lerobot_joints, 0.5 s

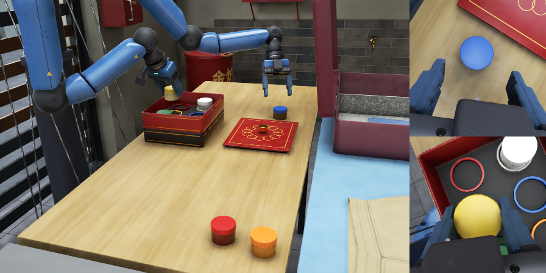R joints -47 -9 128 16 -92 -26, 289 101 145, 10 51 -85, 98 -21 -1, 52. L joints 25 32 63 32 -96 -91, 616 340 88, 19 -49 -85, -93 -37 0, 78. Torso joints 711. Base. Camera 835 -1091 526, -31 86 -39, 94 33 -4
{"right_j1.pos": -47.4, "right_j2.pos": -8.9, "right_j3.pos": 128.4, "right_j4.pos": 15.8, "right_j5.pos": -91.8, "right_j6.pos": -25.9, "right_grip.pos": 55, "left_j1.pos": 25.3, "left_j2.pos": 32.2, "left_j3.pos": 62.8, "left_j4.pos": 31.7, "left_j5.pos": -96.1, "left_j6.pos": -90.6, "left_grip.pos": 83, "t1.pos": 711.0, "forward.pos": 0.0, "left.pos": 0.0, "turn_left.pos": 0.0}

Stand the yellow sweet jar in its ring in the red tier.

{"right_j1.pos": -47.0, "right_j2.pos": -10.5, "right_j3.pos": 125.1, "right_j4.pos": 15.9, "right_j5.pos": -87.2, "right_j6.pos": -27.5, "right_grip.pos": 47, "left_j1.pos": 25.3, "left_j2.pos": 32.2, "left_j3.pos": 62.9, "left_j4.pos": 31.7, "left_j5.pos": -96.2, "left_j6.pos": -90.5, "left_grip.pos": 83, "t1.pos": 711.0, "forward.pos": 0.0, "left.pos": -0.1, "turn_left.pos": 0.0}
